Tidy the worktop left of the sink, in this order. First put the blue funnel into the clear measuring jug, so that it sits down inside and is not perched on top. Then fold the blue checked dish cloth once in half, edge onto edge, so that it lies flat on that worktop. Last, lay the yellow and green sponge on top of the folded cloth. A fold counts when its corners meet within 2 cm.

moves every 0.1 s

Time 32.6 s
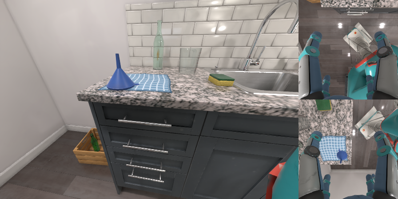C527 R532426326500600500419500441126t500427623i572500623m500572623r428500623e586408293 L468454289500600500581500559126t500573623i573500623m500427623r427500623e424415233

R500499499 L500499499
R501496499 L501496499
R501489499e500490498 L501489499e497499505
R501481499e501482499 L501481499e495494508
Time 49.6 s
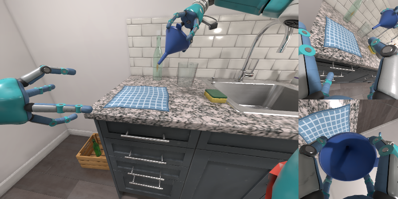C527 R529491369444578473430438464105t500440623i560500623m500558624r441500623e600473329 L450526308551526582519404519105t500559623i595500610m500441623r408500612e379479216

R526485532510502485500 L500502508485492504500
R526485533510502484500 L500502508485491504500
R525485533510502484500e481477506 L500502508486491504500
R525485532511502485500e484474504 L500503509486491504500
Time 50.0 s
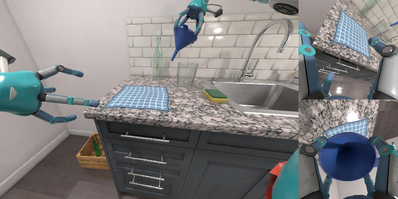C527 R541485383464592486417461459105t500440623i560500623m500558624r441500623e592464332 L450528312538546580521411542105t500559623i595500610m500441623r408500612e388459228

R526485532511502485500e482476504 L500502508486490504500
R527486532511502485500 L501501508486489504500
R526489533510502484500 L500502508487489504500
R524493532509501485500 L500502509487490504500
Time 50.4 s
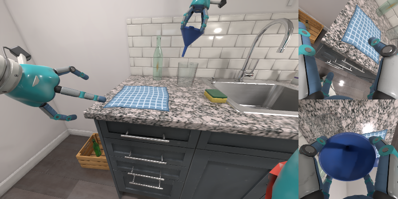C527 R553480398485599501410487457105t500440623i560500623m500558624r441500623e583455334 L449530316523564573518423561105t500559623i595500610m500441623r408500612e404443238

R519501528507500488500 L500502508488491504500
R514509522505500491500 L501501507490491504500
R508513514503500495500 L501500504493493503500
R503511507502499498500 L501499502495496501500
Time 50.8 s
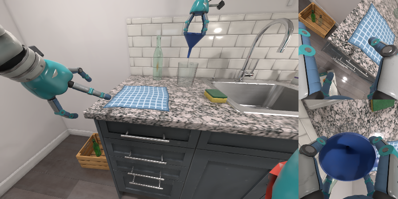C527 R559483408499600508410503457105t500440623i560500623m500558624r441500623e574453336 L448531318511575565513434574105t500559623i595500610m500441623r408500612e422433244

L500499500
R500500500
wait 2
Ri481499501m501483501r518499501
Ri481499501m501483501r518499501
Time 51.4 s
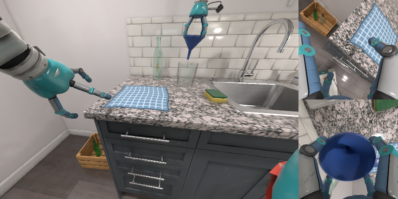C527 R560485409499600509410504456105t500440623i560500623m500558624r441500624e574454336 L448532319510577563512436576105t500559623i595500610m500441623r408500612e425433245

R500498498i481499501m501483501r518499501
Ri481499501m501483501r518499501 L500498499
R500498499i481499501m501483501r518499501
Ri481499501m501483501r518499501
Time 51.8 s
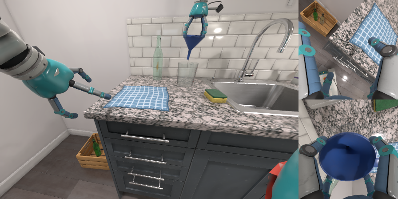C527 R559485409499600509410503456106t500440623i560500623m500559624r441500624e574454336 L448532319510577563512436576105t500559623i595500610m500441623r408500612e424432245

Ri481499501m501483501r518499501
Ri481499501m501483501r518499501
R501503499499500499500i481499501m501483501r518499501
R500510500i481499501m501483501r518499501
R499521501499500500500i481499501m502483501r518499501
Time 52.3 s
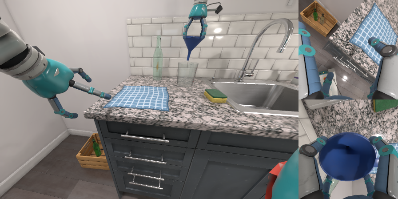C527 R559487409500600508410504456106t500440623i560500623m500559624r441500624e574455337 L448532319510577563512436576105t500559623i595500610m500441623r408500612e424432245

R499531502498500500500i481499501m502483501r518499501
R500536503498500500500i481499501m502483501r518499501
R499537503498500500500i481499501m502483501r518499501
R499532502i481499501m502483501r518499501
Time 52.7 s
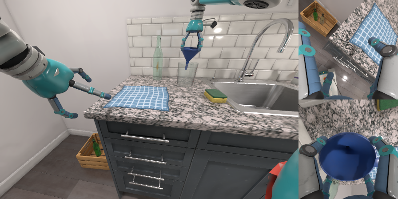C527 R559500410500600506410503456106t500440623i560500623m500559624r441500624e574462338 L448532319510577563512436576105t500559623i595500610m500441623r408500612e424432245

R499526501499500500500i481499501m502483501r518499501
R500520500i481499501m502483501r518499501
R500516500i481499501m502483501r518499501
R501511500i481499501m502483501r518499501
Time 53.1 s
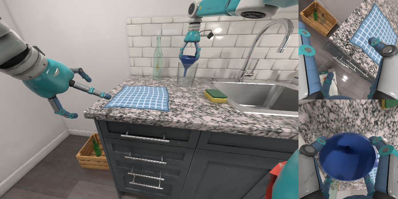C527 R559512411500600504410502456106t500440623i560500623m500559624r441500624e575467338 L448532319510577563512436576105t500559623i595500610m500441623r408500612e424432245

R501506500499500500500i481499501m502483501r518499501
R501502499i481499501m502483501r518499501
R500499499500500500500i481499501m502483501r518499501
Ri481499501m502483501r518499501
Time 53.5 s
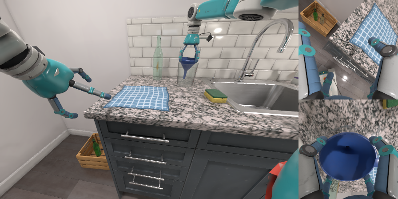C527 R559514411501600503410502456106t500440623i560500623m500559624r441500624e574468338 L448532319510577563512436576105t500559623i595500610m500441623r408500612e425432245

Ri481499501m502483501r518499501
R500499499i485499503m502483501r514499502
R500499499t501509502i487499502m502485502r512499502
Rt500505502i503499501m501494502r497499501
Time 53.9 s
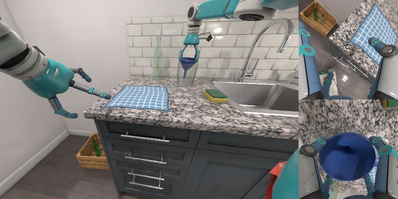C527 R559515411500600504410502456106t500440623i560500624m500559624r441500624e574468338 L448532319510577563512436576105t500559623i595500610m500441623r408500612e424432245

Rt500497502i519500496m500505502r480500496
Rt500488499i531500488m500512499r469500488
Rt500489499i525500489m500509499r475500489
Ri515500491m500508498r485500491
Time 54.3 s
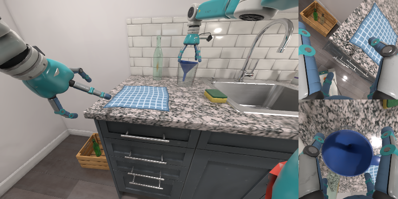C527 R559515411500600504410502456125t500430624i587500616m500568624r414500616e574468338 L448532319510577563512436576105t500559623i595500610m500441623r408500612e424432245

Rt500498499i510500492r492500494
Rr494500495
hold
R500493499m500501500
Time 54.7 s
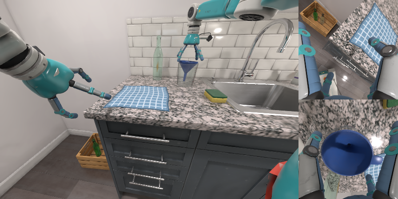C527 R559515411500600504410502456126t500428623i596500609m500572623r406500610e574468338 L448532319510577563512436576105t500559623i595500610m500441623r408500612e424432245

R500486498
R496477495500498500500
R490471491500496500500
R480477484500492500500
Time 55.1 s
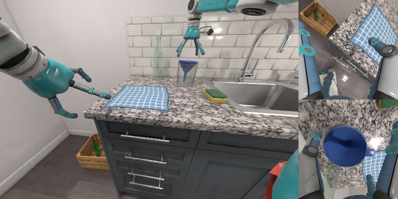C527 R556506409500600504411502454126t500428623i596500608m500573623r405500609e575464338 L448532319510577563512436576105t500559623i595500610m500441623r408500612e424432245

R470490477500487500500
R463504473499485499500
R460513472499484499500
R458517471499484500500
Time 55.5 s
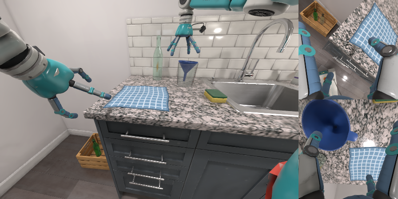C527 R541507399501600503423503436126t500428623i596500608m500573623r405500609e579466337 L448532319510577563512436576105t500559623i595500610m500441623r408500612e424432245

R459518471499484500500
R459518471499483500500
R459518472499483500500
R460518472499484500500
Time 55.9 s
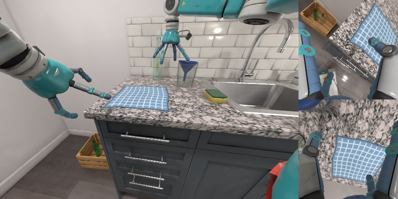C527 R523515387500600502441502419126t500428623i596500608m500573623r405500609e577471338 L448532319510577563512436576105t500559623i595500610m500441623r408500612e424432245

R460518471499484500500
R459518471499484500500 L501502499
R459518472499484500500 L502507499
R461519473500484500500 L502516499
